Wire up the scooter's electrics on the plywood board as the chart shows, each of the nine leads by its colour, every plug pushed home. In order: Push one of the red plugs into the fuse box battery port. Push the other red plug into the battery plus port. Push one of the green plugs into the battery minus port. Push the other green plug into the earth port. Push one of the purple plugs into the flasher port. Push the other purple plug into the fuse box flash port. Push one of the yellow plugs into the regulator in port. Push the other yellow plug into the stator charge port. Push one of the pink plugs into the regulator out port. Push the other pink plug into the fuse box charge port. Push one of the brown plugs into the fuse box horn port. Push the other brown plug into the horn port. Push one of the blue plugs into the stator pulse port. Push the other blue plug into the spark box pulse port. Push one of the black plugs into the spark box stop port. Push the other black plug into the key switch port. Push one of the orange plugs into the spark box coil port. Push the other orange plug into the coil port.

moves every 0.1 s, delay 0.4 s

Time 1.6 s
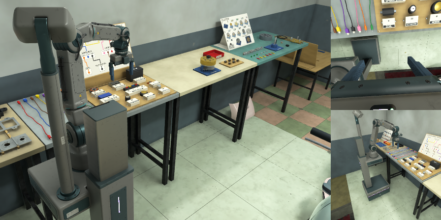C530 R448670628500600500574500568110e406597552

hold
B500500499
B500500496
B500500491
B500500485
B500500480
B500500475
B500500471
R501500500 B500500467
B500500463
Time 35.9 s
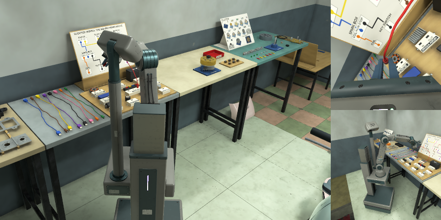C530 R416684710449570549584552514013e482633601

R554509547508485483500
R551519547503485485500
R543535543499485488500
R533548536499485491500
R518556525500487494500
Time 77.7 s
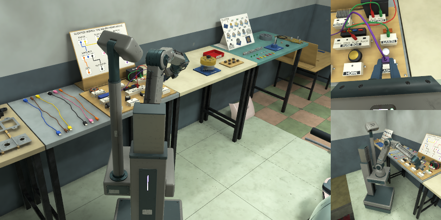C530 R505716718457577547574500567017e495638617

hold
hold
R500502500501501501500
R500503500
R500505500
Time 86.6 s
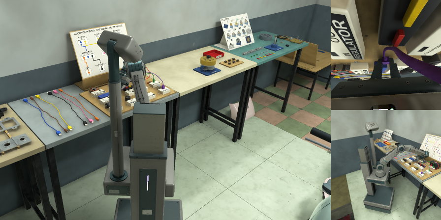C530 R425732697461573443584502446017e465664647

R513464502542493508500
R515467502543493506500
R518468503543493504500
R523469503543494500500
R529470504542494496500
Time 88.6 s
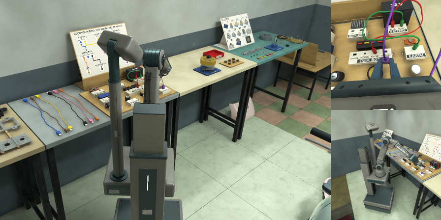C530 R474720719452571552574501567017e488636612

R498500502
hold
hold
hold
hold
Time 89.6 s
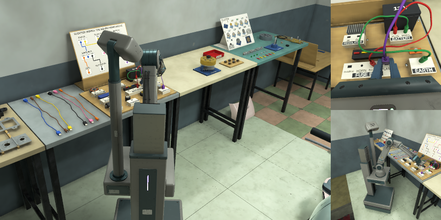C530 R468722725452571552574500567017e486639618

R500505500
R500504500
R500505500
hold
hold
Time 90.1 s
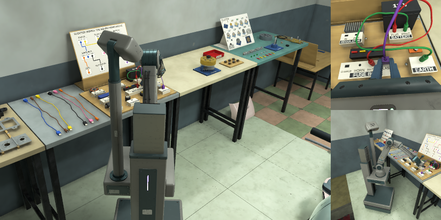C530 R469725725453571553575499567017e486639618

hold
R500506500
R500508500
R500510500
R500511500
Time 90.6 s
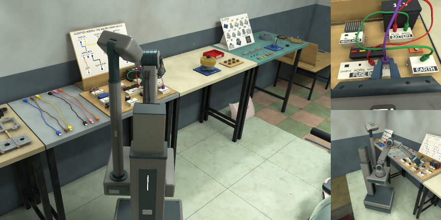C530 R468725725453570553574499567017e486639619

R500511500
hold
R500505500
R501502501
R501500501
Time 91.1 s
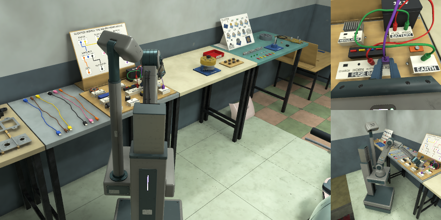C530 R468727725453570554575499567017e486639619

R501498500499500499500
hold
R500497500
hold
hold
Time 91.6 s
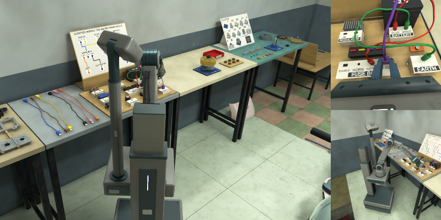C530 R468727725453571553574500567017e486639619

R500500500500500500500
hold
hold
hold
R500500500500500500510
R500500500500500500509
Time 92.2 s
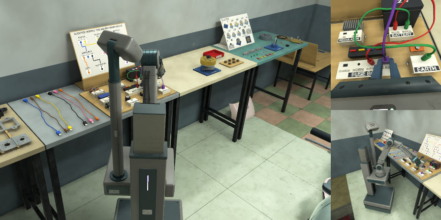C530 R468727725454571552574500567017e486639620

hold
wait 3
R504493495501500500500
R509483491
R513466485499500499500
R513453484497501498507
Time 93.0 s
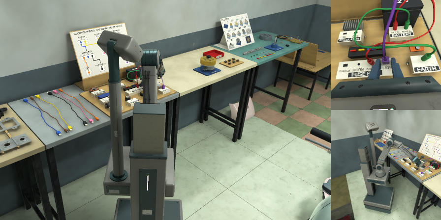C530 R468727725454571552574500567026e486639620

R509441487497501497500
R504437491497501495500
R493444488495502494500
R482455479493502494500
R469471467487502494500
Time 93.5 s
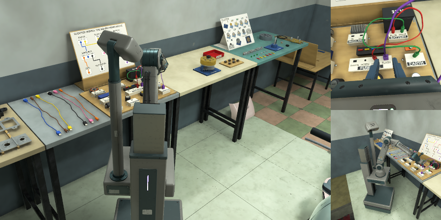C530 R474708719456573552575499566033e487634607

R459485457482503492500
R453498450479503490500
R451506448479503489500
R452511448480503489500
R451513447481503490500
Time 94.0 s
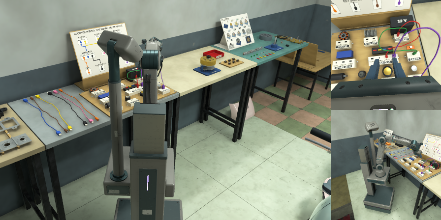C530 R464689706467586539577501564033e486631595

R451513446484503491500
R451513447486503493500
R451513447487502495500
R451512447488502497500
R451512447489502500500
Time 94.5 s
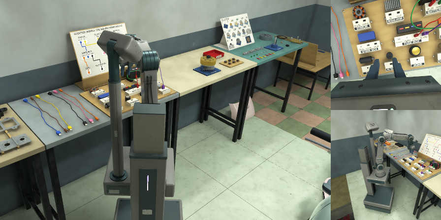C530 R440693679487598511581504558033e483631591

R452512447489502502500
R452512448488500505500
R452512448487499507500
R452512448485498506500
R452512448482498504500
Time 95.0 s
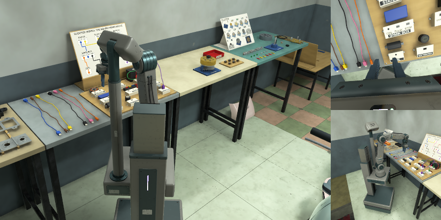C530 R417699651492599492584511553033e479631590

R451515449477497495500
R452517449473497485500e444520535
R455523453473498476500e430531538
R461527458475500471500
R474532471480500472500
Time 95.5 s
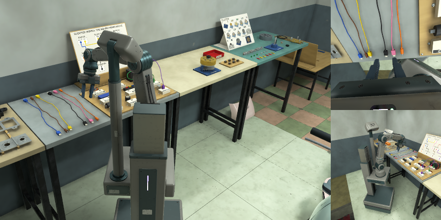C530 R394705624490593464582528549033e470633595

R484535483486500477500
R494528492491501485500
R498519497495501492500
R501509500
hold
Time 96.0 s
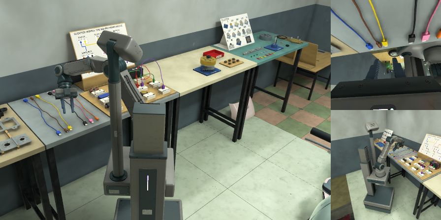C530 R378719606528569434590505544033e438651610

hold
R500499500500500500500
hold
R500500500
R501503499
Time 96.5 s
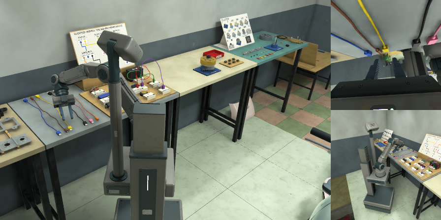C530 R377724605533564431590500543033e434655612

R501509498
R502515496
R502519494499500500500
R503518494
R502516495
R502512497
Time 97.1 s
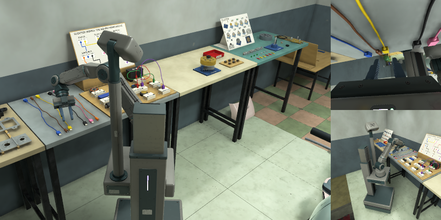C530 R378727604533564431590500543033e433656612

R501508498
R501504499
hold
hold
R500499500500500500467
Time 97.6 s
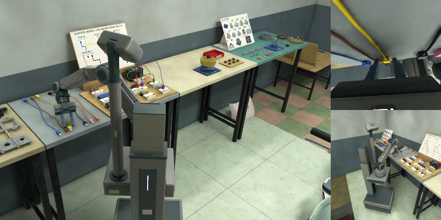C530 R379734602533564430590500543033e432657613

hold
hold
hold
hold
hold
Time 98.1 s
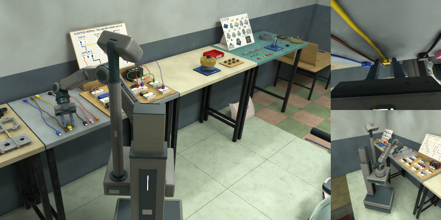C530 R379735601533564430590500543017e432657613

R501492501502500503500
R502482501504499507500
R503464503509499517500
R505450506513499525500
R511441513518500531500
R516441521521501532500
R521445532523502528500
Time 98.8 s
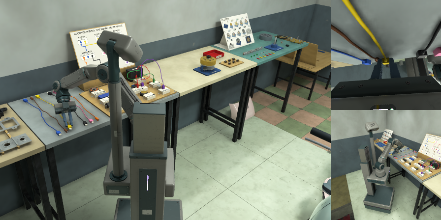C530 R379730602529568433590505544016e438651610

R526450541524503520500
R530458548522503509500
R532464552520503500500
R533469555518503495500
R534471556516502494500
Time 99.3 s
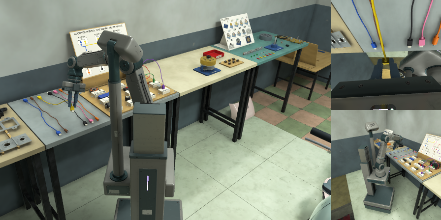C530 R386702612486591460580534550016e471633591

R534471556515501495500
R534472556514500497500
R535474557513499499500
R536477557513498500500
R536485559513498502500
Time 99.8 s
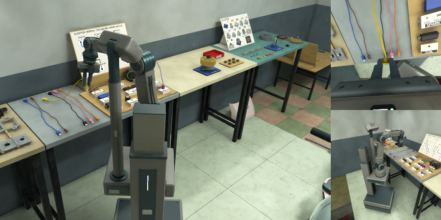C530 R401685640484598491581518555016e478631588

R536495559514497505500
R536510558514497507500
R534523555515497508500
R530537549515498509500
R527547544514498509500
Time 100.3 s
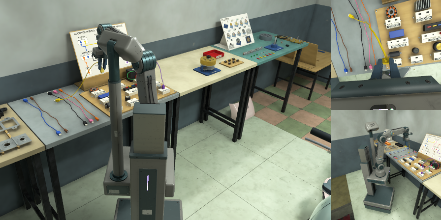C530 R418674669483598513580506560016e480631592

R523553540514498509500
R519557538514498508500
R512557535512498507500
R504555532510499506500
R489546532507499504500e486510536
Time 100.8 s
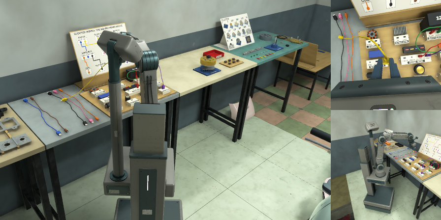C530 R433690695467588534576503565016e483631593

R478535532
R472521531
R475512527
R482505518
R488502511
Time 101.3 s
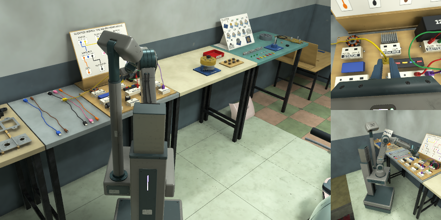C530 R434715713457577547574500567016e478636609

R495500505
hold
hold
hold
hold
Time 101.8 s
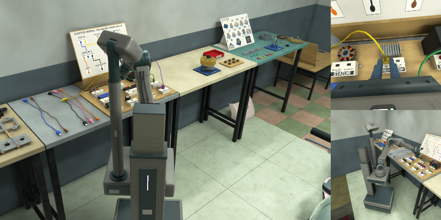C530 R424719723457577547574500567016e472640618

hold
hold
R499502500499501502500
R499504500499501503500
R500506500
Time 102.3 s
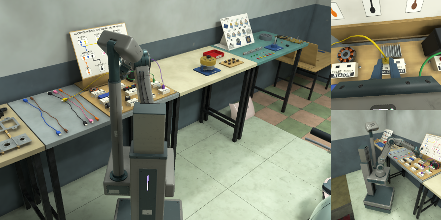C530 R424720723457577547574500567016e472640618

R501506499
R501505499
R500505500
R499504500
R500504500
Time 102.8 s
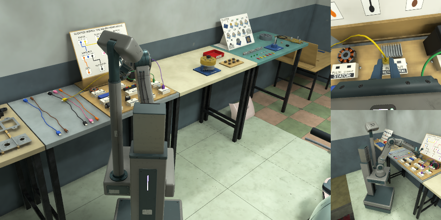C530 R424722723455576547574502567016e473640619

hold
R500503500499500500500
hold
hold
R500506500
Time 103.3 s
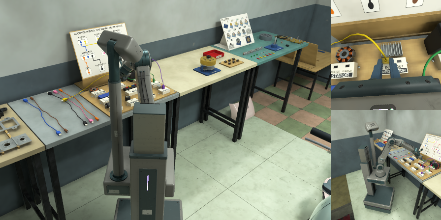C530 R424723723455576547574502567016e473640619

R500509500
R500510500
R500511500
R499511500
R499511500
R499507500
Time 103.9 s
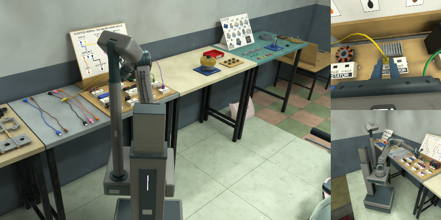C530 R424724723455575548575503567016e473641620

R499502500
R499499500
R500498500
R500497500
hold
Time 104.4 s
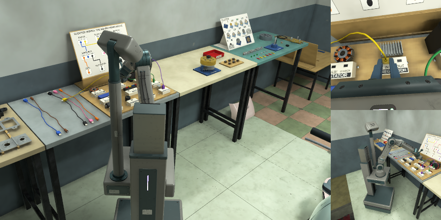C530 R424725723455576548575503567016e473641620

hold
R500500500
hold
hold
R500500500500500500500
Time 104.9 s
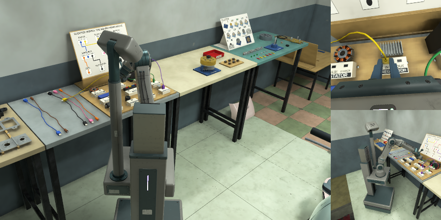C530 R424725723456577546575503567016e473641620

R500500500500500500510
hold
hold
hold
hold
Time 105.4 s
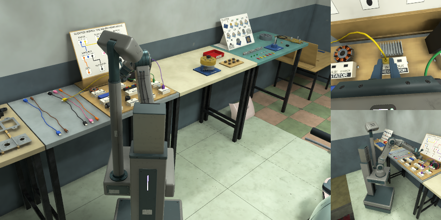C530 R424725723456576547575503567026e473641620

hold
R503493496
R507483491
R512468486498502501500
R513458485496504502509
R508453488494507503500
R499456491492509504500
R481467489491511506500
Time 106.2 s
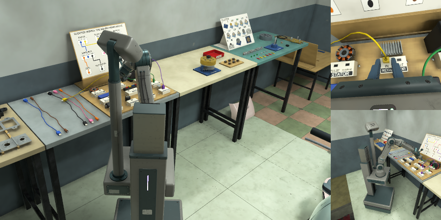C530 R426720721455576547575503566026e475638615

R465479484491512510500
R450491478491514517500
R442499474490516524500
R439505472484515527500
R440507472478512528500
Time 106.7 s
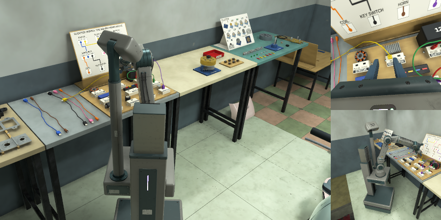C530 R425700715456579543583516554035e475635606

R443509475472508525500
R447509476468506522500
R451508478465504515500
R456507481462503508500
R460507483461503501500e469523531
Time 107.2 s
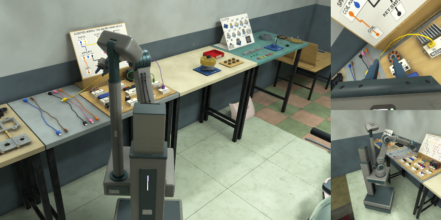C530 R396701700436569534577561521035e471636606

R464508484460504497500e466527532
R464510483461505493500
R465512484461506491500
R464517483462508488500
R465522484464509487500
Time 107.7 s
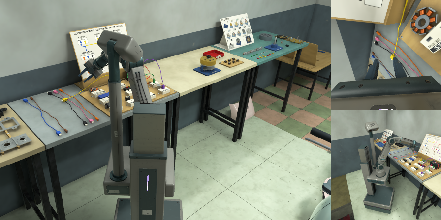C530 R373705690428569496567568470035e458645620

R473528487470509488500
R484532492477508491500
R493526496485506495500
R498517499492504498500
R500508500497502499500
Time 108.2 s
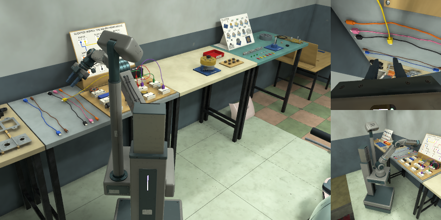C530 R356713681440568458570519431035e441665635

hold
hold
hold
R499505499500500501500
R497512497499499501500
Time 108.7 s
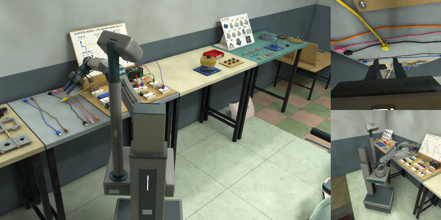C530 R353723679442564450565500424035e439671638

R495518496498499502500
R495519495498499502500
R496517496
R497514497
R497509498
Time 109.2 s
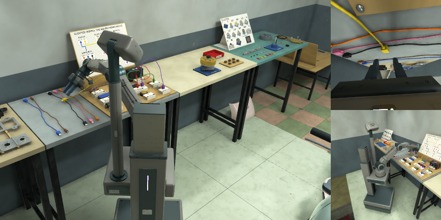C530 R352727678441563449566500425035e438672639

R498506498
hold
hold
hold
R501499500500500500464
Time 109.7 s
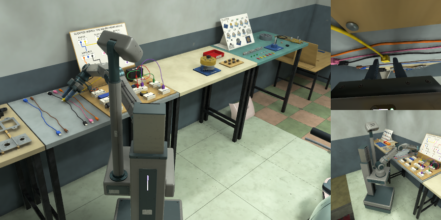C530 R350733677441562448566500425035e437674640

hold
hold
hold
hold
R500500500
hold
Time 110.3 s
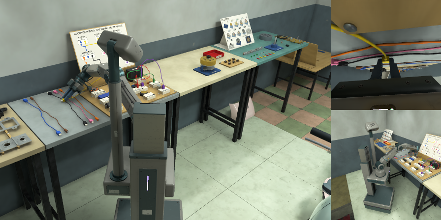C530 R350733677441562448566500425017e437674640

hold
R502493501503499501500
R504483501508496503500
R507468502518493506500
R510459503527490509500e512464474
R513456504533489511500
R514459505536489511500
R516464506538490510500
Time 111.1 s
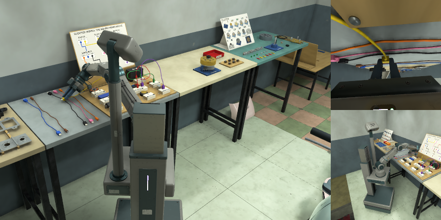C530 R351729677441564451568507427017e439669637

R518466506538491509500
R522470507539493507500
R526473509539494504500
R530477510539495499500
R535481512538495494500
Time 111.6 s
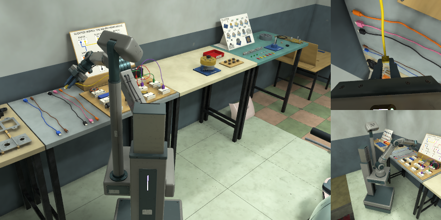C530 R358709680433572481572557461017e451648620

R541486515534494485500
R547490516529492477500
R551497519524488471500
R554505521521485470500
R551517522519484474500
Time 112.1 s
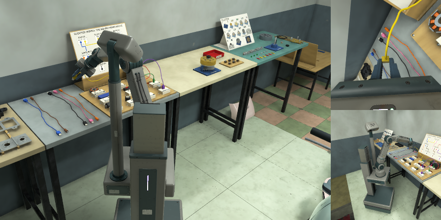C530 R372697685431569521572568514017e466636603

R543527521517483480500
R529538518516485487500
R516544514514487492500
R505543509510492496500
R500535506505496498500
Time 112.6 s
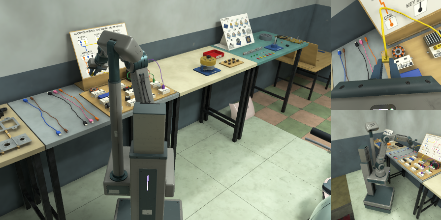C530 R397700696456580540583519553017e471634600

R498524503
R498515502
hold
R500502501
hold
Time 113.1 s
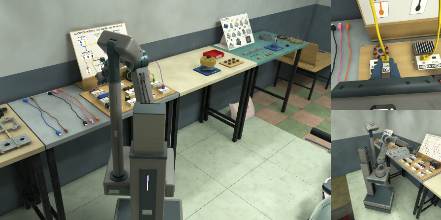C530 R403719702457577548574500567017e469636606

hold
R500500500
hold
hold
hold
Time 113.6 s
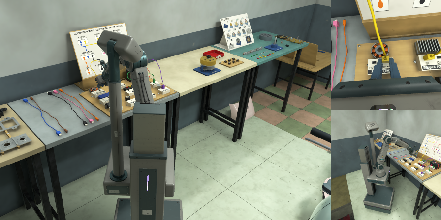C530 R402722702457577547574500567017e469637607

hold
hold
hold
R500502500501499500500
R500504499
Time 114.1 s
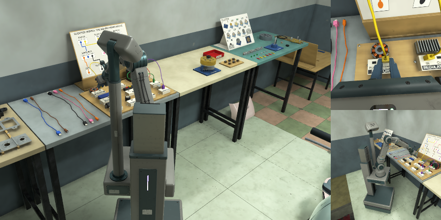C530 R402722702457577547574500567017e469637607

R501506499
R500505500
R500505500
R500505500
R501505500
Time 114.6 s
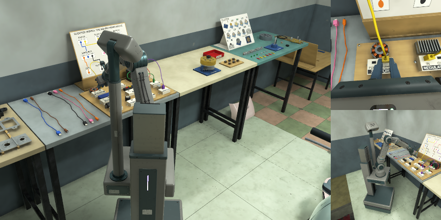C530 R402723702457576548574499568017e469637608

R501504500
R501503499499500499500
hold
hold
R501506499
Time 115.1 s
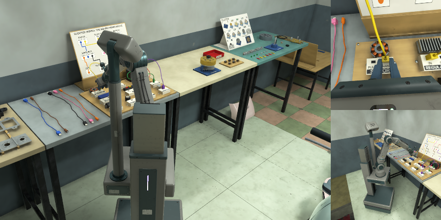C530 R402725702456576548574499568017e469637609

R501508499
R501510499
R501511499
R501511499
hold
